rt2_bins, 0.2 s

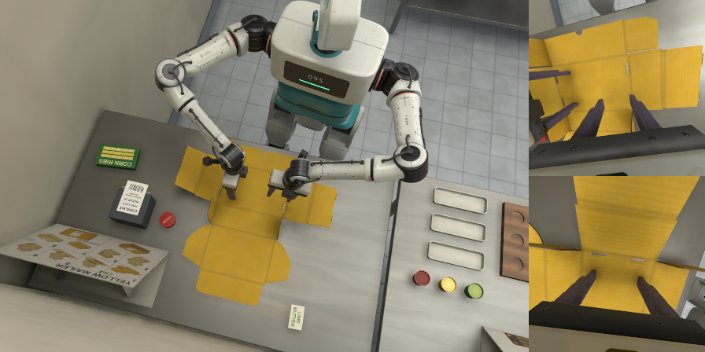R 437 -159 855, 0 0 -100, -99 -14 0, 96. L 440 9 917, 4 -19 -98, -15 97 -20, 60. Base. Camera 872 119 2272, -33 -13 -93, -37 93 0

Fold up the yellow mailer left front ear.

0 128 128 128 128 128 128 63 97 145 125 136 146 125 135 128 128 128
